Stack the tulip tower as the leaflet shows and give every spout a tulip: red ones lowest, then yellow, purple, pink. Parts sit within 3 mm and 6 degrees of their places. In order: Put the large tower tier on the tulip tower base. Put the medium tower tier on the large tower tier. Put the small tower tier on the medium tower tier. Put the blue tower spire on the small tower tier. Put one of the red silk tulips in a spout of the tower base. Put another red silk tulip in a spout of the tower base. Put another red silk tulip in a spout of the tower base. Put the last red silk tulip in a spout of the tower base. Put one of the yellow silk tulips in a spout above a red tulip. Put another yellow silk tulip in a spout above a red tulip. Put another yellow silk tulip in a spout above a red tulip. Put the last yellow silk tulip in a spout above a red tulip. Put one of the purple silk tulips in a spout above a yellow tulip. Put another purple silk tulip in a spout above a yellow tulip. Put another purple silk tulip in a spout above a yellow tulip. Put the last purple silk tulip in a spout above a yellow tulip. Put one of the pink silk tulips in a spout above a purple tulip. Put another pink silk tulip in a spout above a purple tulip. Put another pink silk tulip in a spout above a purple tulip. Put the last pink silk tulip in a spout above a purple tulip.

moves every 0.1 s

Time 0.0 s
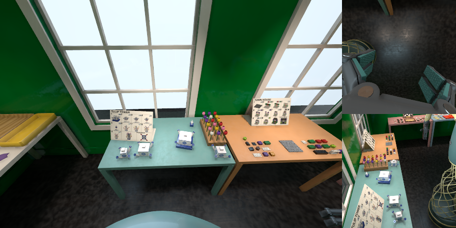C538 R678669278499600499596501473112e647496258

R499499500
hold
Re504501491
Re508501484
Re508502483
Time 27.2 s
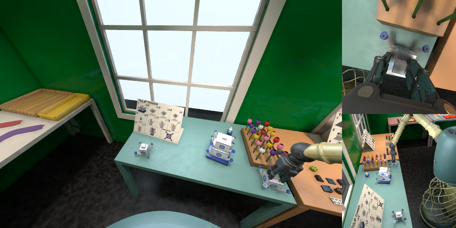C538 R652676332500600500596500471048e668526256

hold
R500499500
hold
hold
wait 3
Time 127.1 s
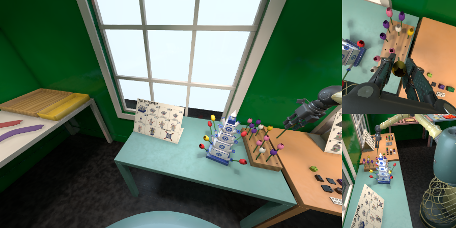C538 R675619375499597525597507477028e672529245

R477481450510499505500
R471491453510500505500e517532428
R465498458510500505500e515543435
R460502461510499505500e512550443
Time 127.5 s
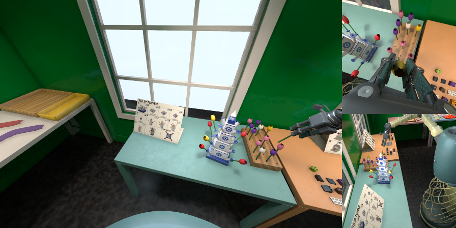C538 R663613356493591541596517479028e680541214

R455503467510499505500e510557450
R450503471510499505500
R445503474510499504500
R441502476511499505500
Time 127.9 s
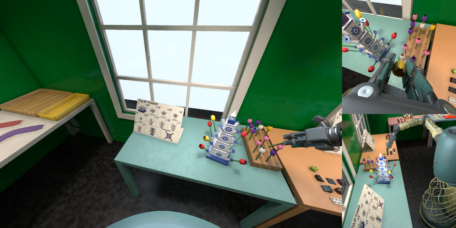C538 R642615343487583554595525484028e683567196

R438502479511500505500
R435504483509500504500
R440508490506499502500
R447514498503499501500e503453518
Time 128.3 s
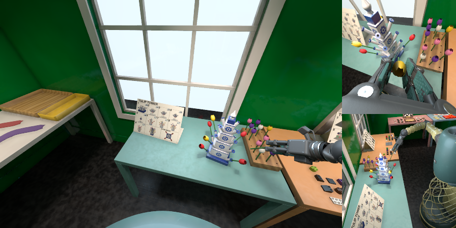C538 R619616336484575564594532487028e682578193

R460518504
R473521509
R486519511
R495515509
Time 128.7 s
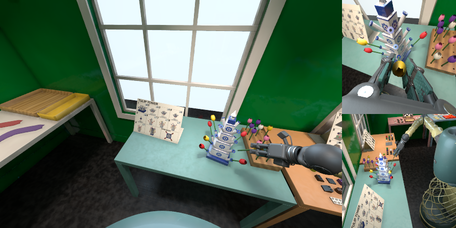C538 R604624338483574566594532488028e683557205

R498509506
R499505504
hold
hold
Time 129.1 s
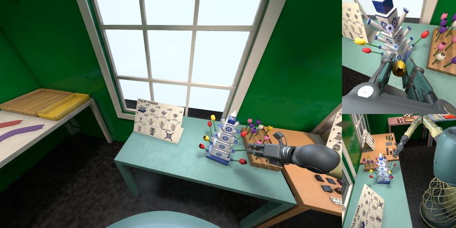C538 R604627340483573566594532488028e682554209

hold
hold
hold
R499506503
R499512505
